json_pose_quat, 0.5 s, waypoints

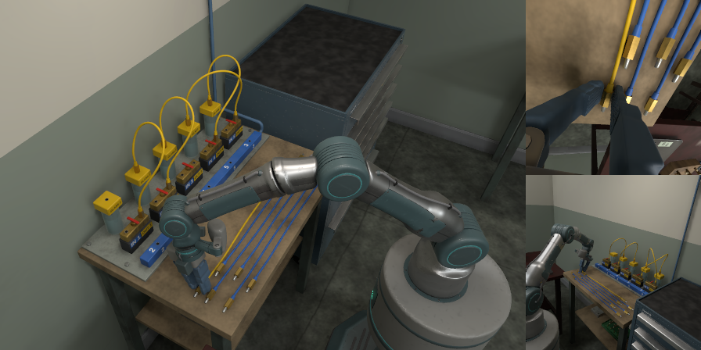R 567 342 13, -22 2 -97, -97 5 22, 17. Base. Camera 175 866 1051, 30 -65 -70, -90 -44 3
{"arm": {"position": [0.567, 0.342, 0.013], "rotation": [0.074, 0.685, -0.720, -0.085], "gripper": 0.017}, "base": [0.000, 0.000, 0.000]}

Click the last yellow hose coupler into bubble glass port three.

{"arm": {"position": [0.582, 0.347, 0.025], "rotation": [0.120, 0.679, -0.712, -0.132]}}
